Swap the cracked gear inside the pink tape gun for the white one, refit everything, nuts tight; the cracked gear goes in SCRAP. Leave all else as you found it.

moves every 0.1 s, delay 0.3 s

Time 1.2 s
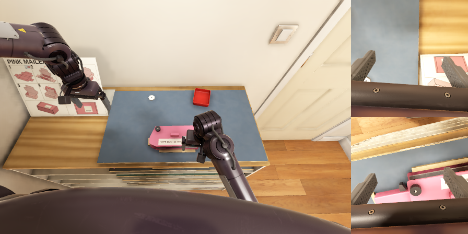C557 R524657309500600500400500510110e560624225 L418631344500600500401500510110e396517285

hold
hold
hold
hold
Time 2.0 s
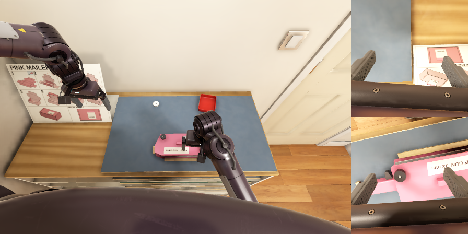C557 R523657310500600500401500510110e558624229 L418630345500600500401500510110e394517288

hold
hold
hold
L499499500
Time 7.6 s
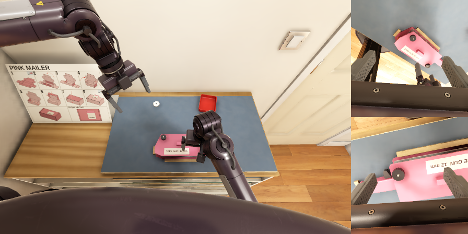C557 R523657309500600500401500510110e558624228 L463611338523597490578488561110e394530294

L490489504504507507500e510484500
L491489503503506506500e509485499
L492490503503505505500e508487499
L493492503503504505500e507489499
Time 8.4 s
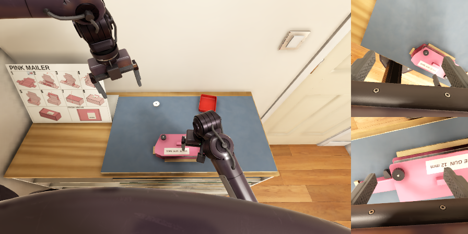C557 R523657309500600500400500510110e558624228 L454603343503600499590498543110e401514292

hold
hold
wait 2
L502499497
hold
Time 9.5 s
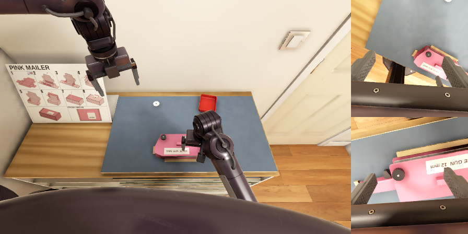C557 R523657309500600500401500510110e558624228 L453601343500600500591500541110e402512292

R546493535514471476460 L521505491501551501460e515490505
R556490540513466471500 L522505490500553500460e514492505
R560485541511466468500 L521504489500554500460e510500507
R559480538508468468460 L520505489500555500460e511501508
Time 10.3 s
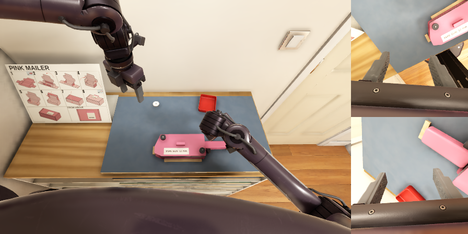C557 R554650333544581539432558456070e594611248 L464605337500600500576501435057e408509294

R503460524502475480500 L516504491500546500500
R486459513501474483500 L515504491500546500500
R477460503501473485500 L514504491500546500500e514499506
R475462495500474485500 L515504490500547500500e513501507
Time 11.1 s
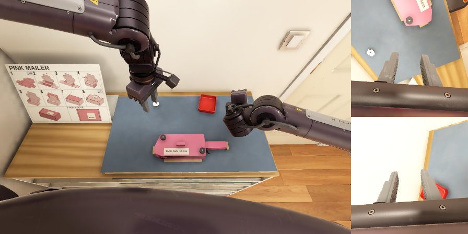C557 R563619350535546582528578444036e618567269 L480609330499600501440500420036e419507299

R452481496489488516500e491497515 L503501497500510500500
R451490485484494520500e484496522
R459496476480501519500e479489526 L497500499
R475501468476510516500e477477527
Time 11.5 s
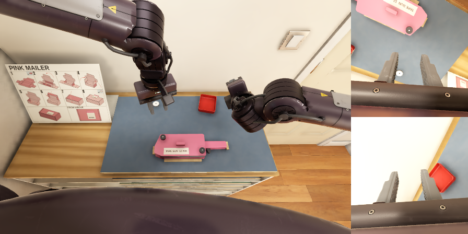C557 R548605350507551585545575451036e617552274 L486611327499600500405499468036e425505300

R490504463475518513500e476465523
R505503463479525508500e476451516
R515501466482529504500e475442508
R522498467485534501500e473440502
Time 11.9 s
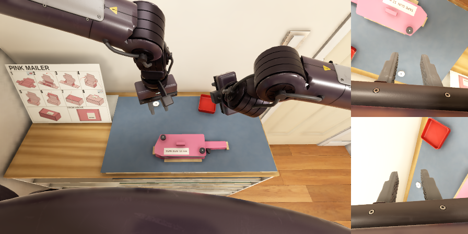C557 R534604339495575565521565427036e608543284 L486611327499600500405499469036e426505300

R530493465488543499500e467437495
R535489465493550498500e465439489
R533486470501553498500e464446484
R520492477504550502500e466456483
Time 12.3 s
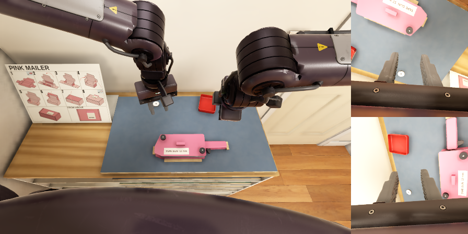C557 R539604326512588545485547413036e600523286 L486611327499600500405499468036e425505300

R484510485499538514500e480481494
R455524493495526524500e500510509
R450525497492519526500e516530517
R459519498492515523500
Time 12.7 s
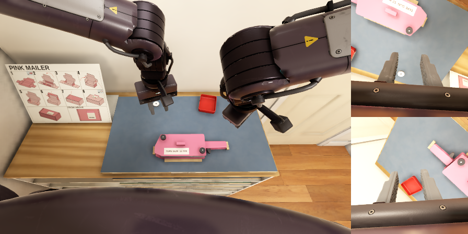C557 R552600314538590523428544446036e586500280 L486611327499600500405499468036e426505300

R473512499493512517500
R484506498495508511500
R492502497498504506500
R497500498
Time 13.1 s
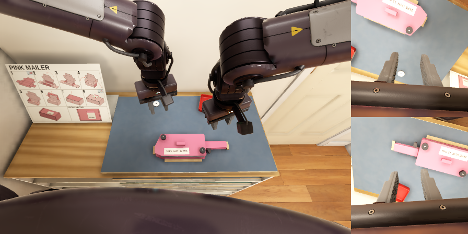C557 R534609312510599505405511471036e589507284 L486611327499600500405500468036e426505300

hold
hold
hold
hold
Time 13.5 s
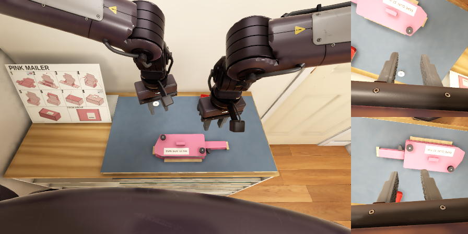C557 R529611312500600500402500479036e592511285 L486611327499600500405500468036e425505300

L499499499
R500499497
hold
L499500499
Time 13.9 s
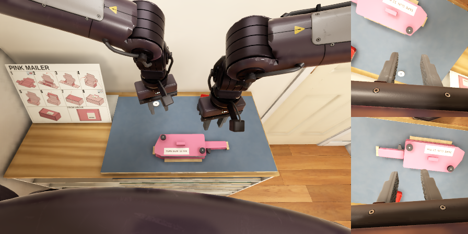C557 R529611312500600500402500479036e592511285 L486611327499600500405500468036e425505300

hold
hold
R500502499 L500502499
R500507499e499507501 L500506498e501507501
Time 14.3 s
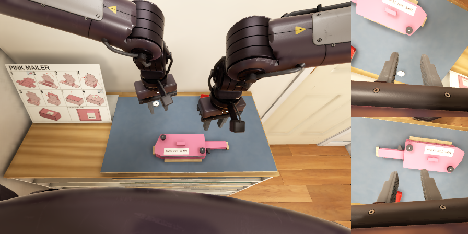C557 R529611311500600500402500479036e592511285 L486611327499600500405500468036e425505300

R500513499e499514500 L500513498e501514500
R500519498e499520501 L500519499e501520500
R499523499e499523502 L500523499e501523502
R499526499e499525503 L500526499e502525503
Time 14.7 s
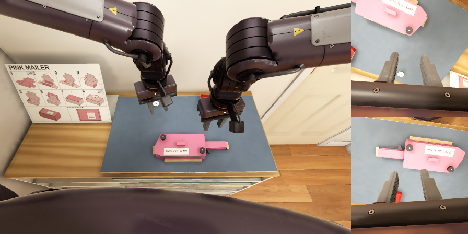C557 R529611312500600500402500479036e592512285 L486612327500600500405500468036e425506300

R500525499e499525502 L500525499e501524503
R500521499e500523501 L500521499e501522501
R500519498e500521500 L500519499e500521500
R500520498e500522501 L500520498e501522501
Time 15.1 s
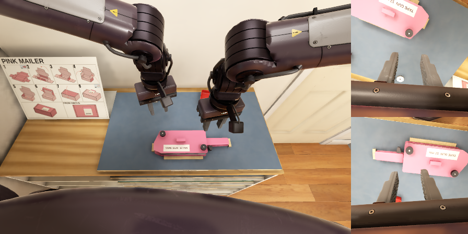C557 R529613312500600500402500479036e592512286 L486613327499600500405500468036e426506301

R500521499e499522501 L500520498e501522501
R500521499e499522501 L500521499e501522501
R500519499e500521500 L500520500e501522501
R500519499e500521501 L500520499e500522501
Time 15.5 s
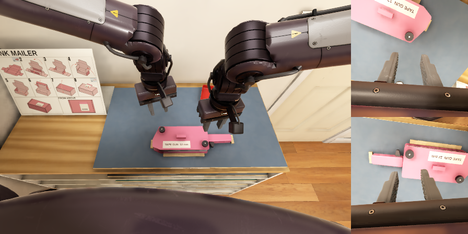C557 R529613311500600500402500479036e592512286 L486613327499600500405500468036e426506301

R500519499e499521501 L500519498e500521501
R499519499e499521501 L499518499e501520500
R499516499e500519499 L499515499e500519499
R500510499e500514498 L500511499e500515499
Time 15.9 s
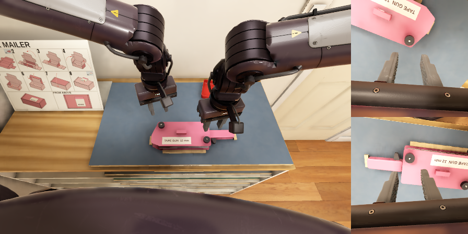C557 R529613312500600500402500479036e592513286 L486613327500600500405500468036e425507301

R500504498
hold
hold
hold
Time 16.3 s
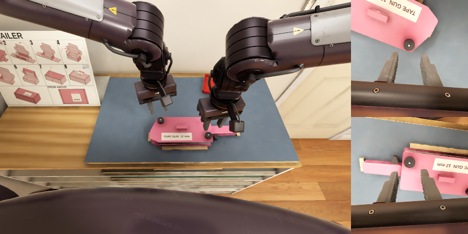C557 R529611312500600500402500479036e592511285 L486611327500600500405500468036e425505300

hold
R500512500 L500512499
R500524500 L500524499500500499500
R500531500 L500530500
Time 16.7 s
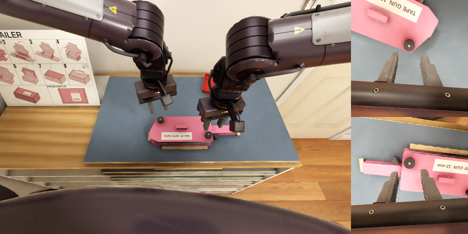C557 R529611312500600500402500479036e592511285 L486611328499600500405500468036e425505300

R500531501501500500500 L500531500
R500526500 L500526498
R500519498500500500464 L500518498500500500464
R499510498 L500509498
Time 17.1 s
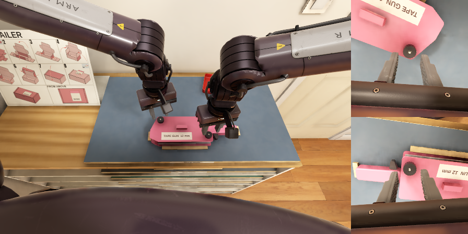C557 R529623312500600500402500478036e591518290 L486624328500600500405500468036e427512305

hold
hold
hold
R500499499 L500500499
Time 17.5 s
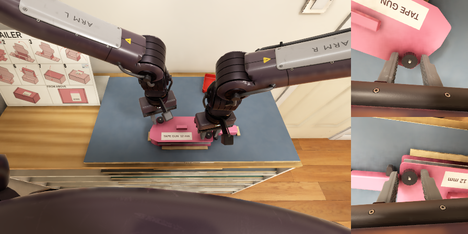C557 R529629312500600500402500478036e590521292 L486629327500600500405500468036e428514307

R500499499501496500500 L500500499500496500500
R500499499501476500500 L500500499500476500500
R500499499500454500500 L500500499500454500500
R500499499500444500500e493490499 L500500499500444500500
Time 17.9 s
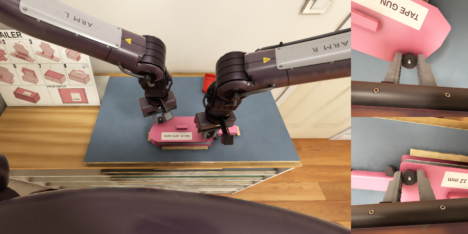C557 R529629312500600500403500476024e590521292 L486629327500600500406500466023e428515307

R500499499500442500500 L500500499500443500500
R500499499500442499500e490487498 L499500499500442500500e494512503
R501499499500443499500 L499500499500442500500
R501499499500443499500e497498500 L499500499500442500500
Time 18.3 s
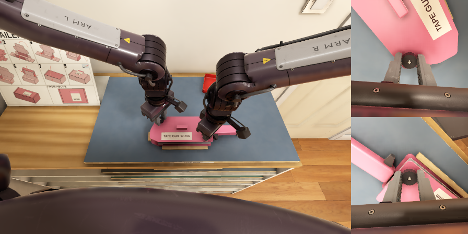C557 R529629312500600500447500415024e588517291 L486629328500600500456500410023e425520309

R501499499500443499500 L499500499500443500500
R501499499500442500500e500501501 L500500499500443500500
R501499499501442500500 L500500499500442500500
R500499499501442500500e499501501 L500500498500442500500
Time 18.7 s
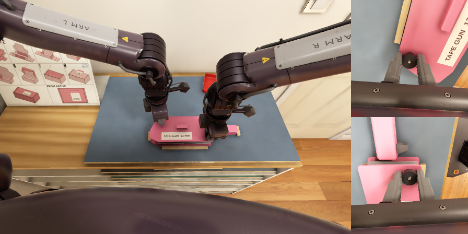C557 R529628312500600500531500405024e585514290 L486628328500600500541500409023e422525309

R500499499501443500500 L500500498500443500500
R500499499501443500500e501503501 L500500498500443500500e497510501
R500499499501442500500 L500500498500442500500e501502501
R500499499500442500500e499501501 L500500498500442500500e501499500
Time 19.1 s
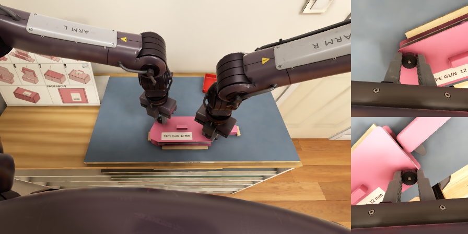C557 R529629312500600500593500463024e585514290 L486629328500600500596500473023e420531310

R500499499500443500500e502504501 L500500498500443500500
R500499499500443500500 L500500498500443500500e500499500
R500499499500442500500e500501501 L500500499500443499500
R500499499500442500500 L501500499500442499500e502502501
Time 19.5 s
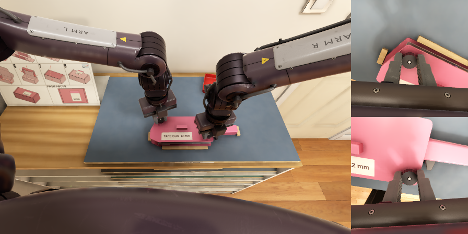C557 R529628312500600500592500538024e585514291 L486628328500600500588500548023e420531310

R500499499500442500500e500502501 L501500499500442500500e502499501
R500499499500442500500 L501500499500443500500
R500499499500443500500e501503501 L501500499500443500500e501499500
R500499499500443500500 L501500499500442500500e502499501
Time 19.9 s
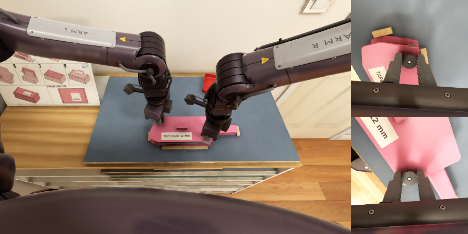C557 R529629312500600500530500595024e585513290 L486628328500600500520500598023e419532310

R500499499500442500500 L501500499500442500500e499504501
R499499499500442500500 L501500499500442499500e501500500
R500499499500446500510 L500500500500446500510
R500499499500467500500 L500500500500467500500
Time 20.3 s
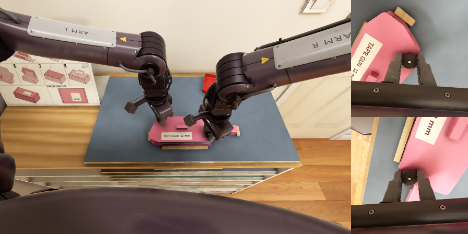C557 R529629312500600500446500584024e585513290 L486629327500600500437500578023e419532310

R500499499500488500500 L500500500500488499500e500500500
hold
hold
hold
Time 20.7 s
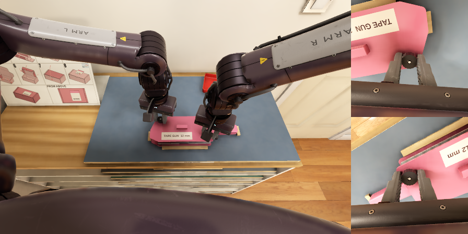C557 R529628312500600500407500537033e581509289 L486628327500600500404500527023e419533311

R500499498500505500500 L500499499501505500500
R500499498500525500500 L500498498501525500500
R500500499500547500500 L500499498500547500500
R500500499500557500500 L501499499500557500500e506489499
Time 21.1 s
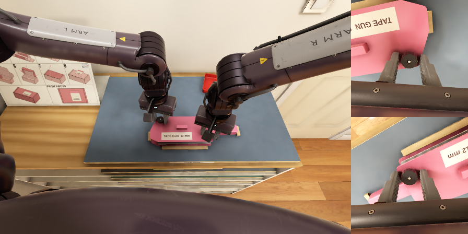C557 R529628312500600500407500537034e581509289 L486629328500600500404500527033e419532310

R500500499501559500500 L501499500500559500500
R501499499501559500500 L500499499500559500500e507488499
R500499499500559500500 L500500498501559500500
R500499499500559500500 L500500498501559500500e508487498
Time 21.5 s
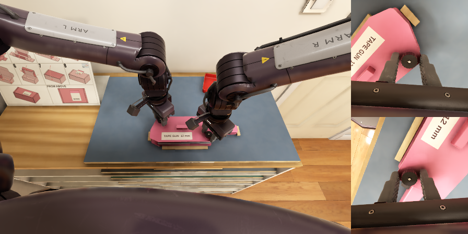C557 R529628312500600500452500588034e585513290 L486628328500600500444500583033e420529310

R500500499500559500500 L500499499500559500500
R500500499500559500500 L500499499500559500500
R500500499500559500500e505511502 L500499499500559500500e509487497
R500499499500559500500 L499499499500559500500e507490498
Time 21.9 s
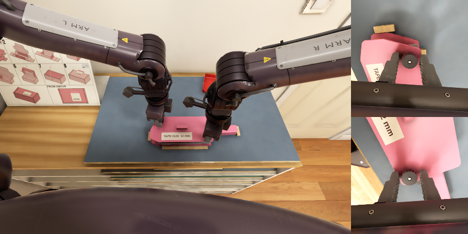C557 R529628312500600500539500592034e589519291 L486629327500600500529500596033e423524309

R500499499501559500500 L500499499501559500500e503497500
R500500499501559500500 L500500499501559500500e501501501
R499500498500559500500 L499500499500559500500e501501501
R500499499500559500500 L499499499500559500500e501500500
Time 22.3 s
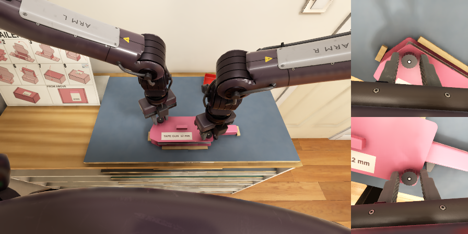C557 R529628312500600500596500527034e591524292 L486628327500600500593500536033e426518308

R500499499500559500500 L500499499500558500500e501502501
R500500499500558500500 L500500499500558500500
R500500499500558500500e499500501 L500500499500559500500e502500500
R500500499500559500500 L500499499500559500500e500502501
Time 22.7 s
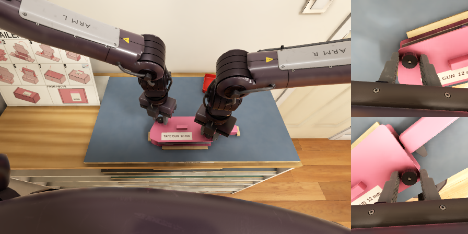C557 R529628312500600500574500432034e594530293 L486628327500600500581500441033e426518308

R499499499500559500500e500501501 L500499499500559500500e500501501
R499499499500559500500e499498500 L499499499500559500500e501500501
R500499499500555500479 L500500499500555500479e500501501
R500499499500534500500 L500499499500534500500
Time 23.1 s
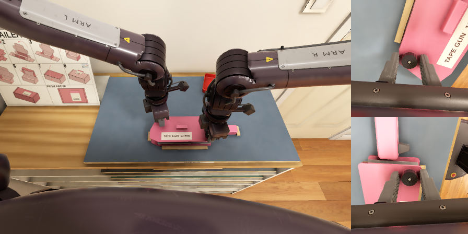C557 R529628312500600500505500400034e594531293 L486628328500600500515500401033e426518308

R500500499500512500500 L500499499500512500500
hold
hold
R500499499
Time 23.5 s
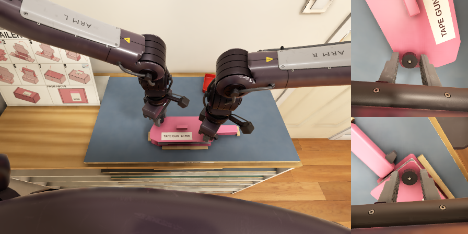C557 R529628312500600500444500417034e595532293 L486628328500600500453500412033e426518308

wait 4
R500498499
hold
hold
R500498498501475500500e499493499 L500499499501475500500
R500498498501450500500 L500499499501450500500
R499498499500442500500 L499500499500442500500
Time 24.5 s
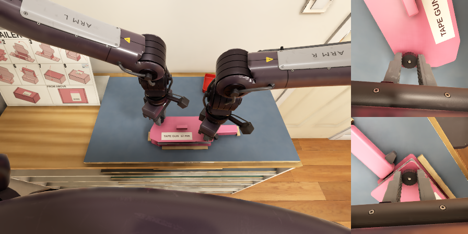C557 R529628312500600500444500417024e595532293 L486628327500600499453499412024e426518308

R499498499500442500500e495488499 L499500499500441500500
R500498499500441500500 L499499499501441500500
R500498499500441500500 L499499499500441500500e496512503
R500498499500441500500 L500499499500441500500
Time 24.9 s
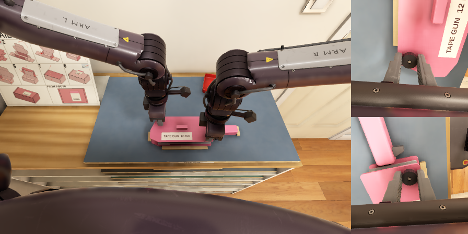C557 R529628312500600500500500400024e594529293 L486628327500600500510500401024e424522309

R500498499501441500500e493486498 L500499499500441500500
R500498498501441500500 L500499499500441500500
R500498498500441500500 L500499499500441500500e498511502
R500498499500441500500 L500499498500441500500e501503501
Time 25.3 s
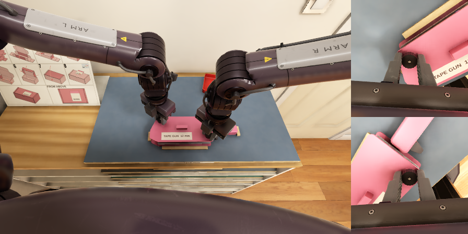C557 R529629312500600500578500438024e591524292 L486629327500600500584499446024e421528310

R500498499500441500500 L500499498500442500500e503500501
R500498499500441500500 L500499498500442500500
R500498499500441500500 L500499499500441500500e503501501
R500498499500441500500e496496499 L500499499500441500500e503498500
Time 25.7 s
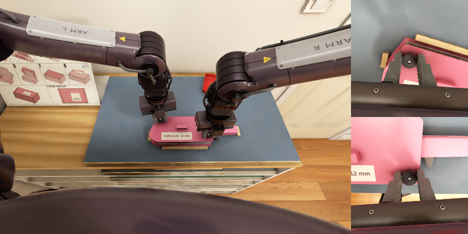C557 R529628312500600500598500522024e588518291 L486628327500600500595500532024e419531310

R500498499501441500500 L500499499500441500500e502502501
R500498499501442500500e501502501 L500499499500441500500e502499500
R500498499500442500500 L500499499499441500500
R500499499500441500500e500502501 L500499499499441500500e501500500
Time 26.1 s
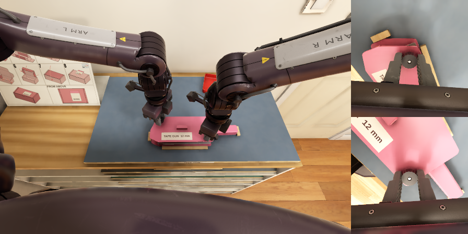C557 R529628312500600500543500590024e585514290 L486628327500600500534500594024e419532310

R500498499501440500500 L500499499500441499500e502499500
R500498499501441500500e494494499 L500499499500441499500
R500498499500445500510 L500499498500445499510
R500499499500466500500 L499500499500466500500
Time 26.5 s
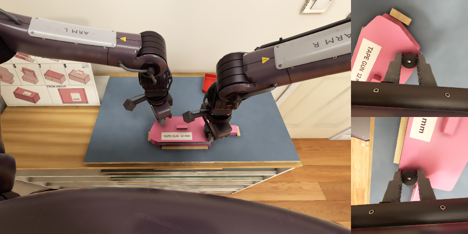C557 R529628312500600500457500590024e585513290 L486628327500600500448500585024e420532310

R500498499501488500500 L500499499500488500500
R500498498
hold
R500500499
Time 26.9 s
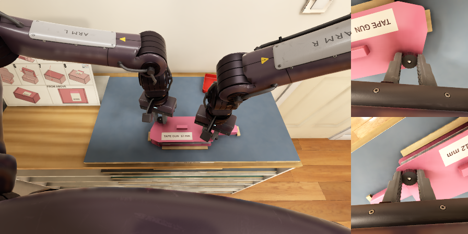C557 R529628312500600500407500538024e583511289 L486628327500600500404500528024e419535311

R500500500500505500500 L500500499500504500500
R500500499500525500500 L500500499500525500500e502495500
R500500499500547500500 L500499499500547500500
R500499499500557500500 L500499499500557500500e505488499
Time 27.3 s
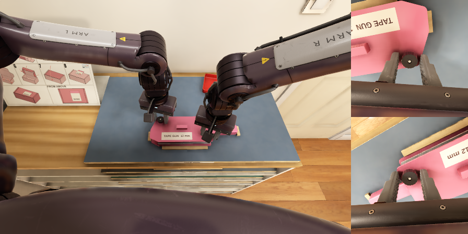C557 R529628312500600501407500537034e583510290 L486628328500600500404500527034e419535311

R501499498500559500500 L500500498500559500500
R500499499500559500500 L500499498500559500500e506489499
R500500499500559500500 L500499499500559500500
R500500499501559500500e506511502 L500499499500559500500e507487498
